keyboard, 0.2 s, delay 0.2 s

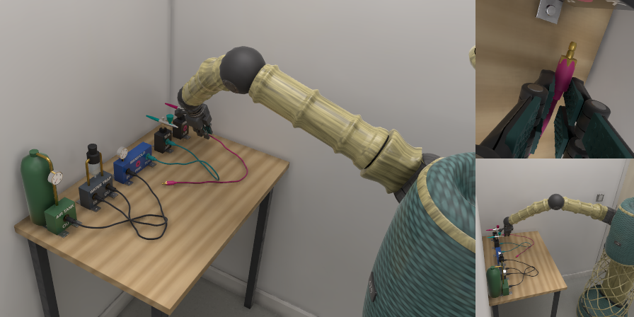R -40 950 1548, 23 86 46, 40 -51 76, 12. Base. Camera 1856, 5 57 82, 100 -9 0

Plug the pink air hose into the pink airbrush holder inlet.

> x12
